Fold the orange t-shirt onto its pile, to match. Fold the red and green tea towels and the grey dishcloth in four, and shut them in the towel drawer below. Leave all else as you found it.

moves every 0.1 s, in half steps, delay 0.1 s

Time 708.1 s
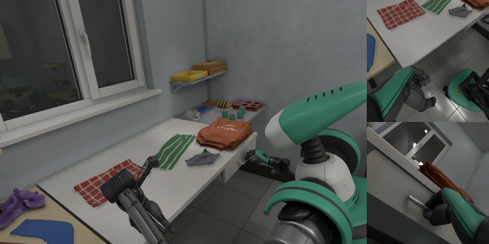C520 R583690560434553553458415532000t515542623i521553624m505550625r487556621l472558609e657687451 L475624371563577487545450426040t515480624i521425626m504426625r487425622l472423609e508619310

R508496493t503525488
R512496491l500498500
R511496489
R512496491
R512496491
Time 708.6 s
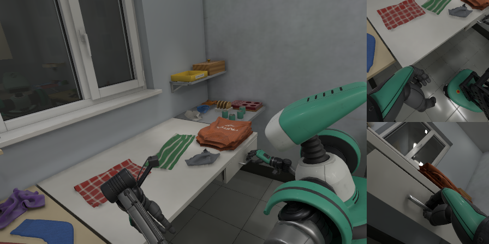C520 R585690558434553553458415532000t515543623i521553624m505550625r487556621l472558609e658687449 L475624371563577487545450426040t515480624i521425626m504426625r487425622l472423609e508619310

R512496491
R511496489
R511496489
R512496491
R512496491
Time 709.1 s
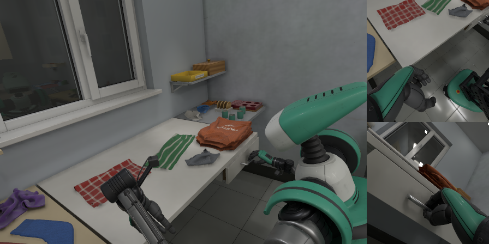C520 R588690556434553553458415532000t515543623i521553624m505550625r487556621l472558610e659686447 L475624371563577487545450426040t515480624i521425626m504426625r487425622l472423609e508619310

R511496489
R511496489
R512496491
R512496491
R511496489
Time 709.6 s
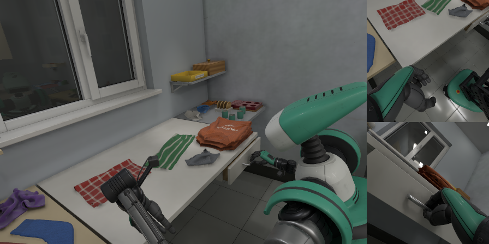C520 R590690554434553553458415532000t515543623i521553624m505550625r487556621l472558610e659686444 L475624371563577487545450426040t515480624i521425626m504426625r487425622l472423609e508619310

R511496489
R511496489
R512496491
R512496491
R510496492
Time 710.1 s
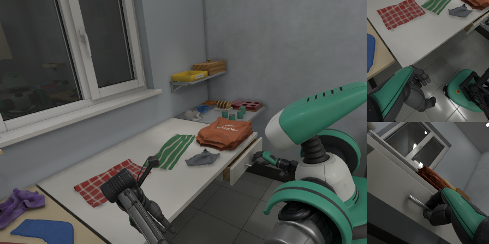C520 R593690552434553553458415532000t515543623i521553624m505550625r487556621l472558610e660686442 L475624371563577487545450426040t515480624i521425626m504426625r487425622l472423609e508619310

R511496489
R511496489
R511496489
R511496489
R511496489
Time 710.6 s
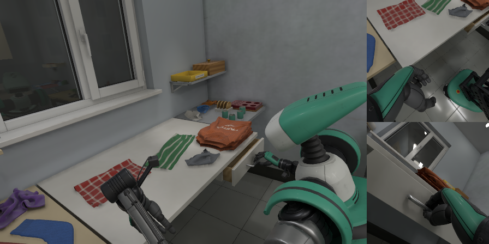C520 R595690550434553553458415532000t515543623i521553624m505550625r487556621l472558610e661685439 L475624371563577487545450426040t515480624i521425626m504426625r487425622l472423609e508619310

R511496489
R510496492
R510496492
R511496489
R511496489
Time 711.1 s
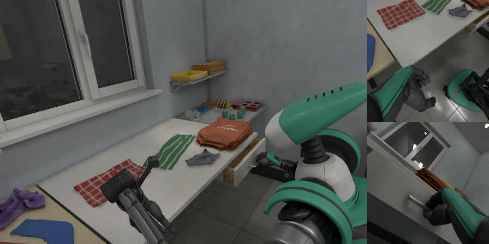C520 R597690549434553553458415532000t515543623i521553624m505550625r487556621l472558610e661685437 L475624371563577487545450426040t515480624i521425626m504426625r487425622l472423609e508619310

R511496489
R511496489
R511494489
R511494489
R511496489
